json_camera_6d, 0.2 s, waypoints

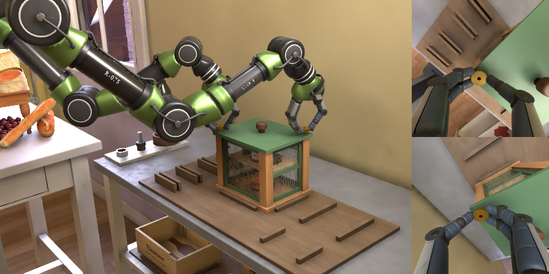R 275 -28 1411, 2 89 46, -97 13 -22, 19, tips 0 -19 144, 12 17 146, -12 16 146. L 42 -35 1470, 8 88 46, 97 2 -22, 19, tips 0 18 144, 12 -19 147, -12 -18 146. Base. Camera 688, -6 -94 -34
{"right": {"position": [0.275, -0.028, 1.411], "rotation": [0.257, 0.441, -0.860, -0.966, 0.134, -0.221], "gripper": 0.019, "thumb": [0.000, -0.019, 0.144], "index": [0.012, 0.017, 0.146], "middle": [-0.012, 0.016, 0.146]}, "left": {"position": [0.042, -0.035, 1.470], "rotation": [0.206, -0.469, 0.859, 0.975, 0.023, -0.221], "gripper": 0.019, "thumb": [0.000, 0.018, 0.144], "index": [0.012, -0.019, 0.147], "middle": [-0.012, -0.018, 0.146]}, "base": [0.000, 0.000, 0.000]}

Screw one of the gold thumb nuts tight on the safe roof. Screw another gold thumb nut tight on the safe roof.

{"right": {"position": [0.276, -0.029, 1.411], "rotation": [0.144, 0.456, -0.878, -0.989, 0.098, -0.111], "gripper": 0.004, "thumb": [0.000, -0.011, 0.141], "index": [0.012, 0.007, 0.143], "middle": [-0.012, 0.008, 0.143]}, "left": {"position": [0.042, -0.035, 1.470], "rotation": [0.269, -0.467, 0.842, 0.959, 0.047, -0.280], "gripper": 0.004, "thumb": [0.000, 0.008, 0.141], "index": [0.012, -0.009, 0.143], "middle": [-0.012, -0.008, 0.143]}, "base": [0.000, 0.000, 0.000]}
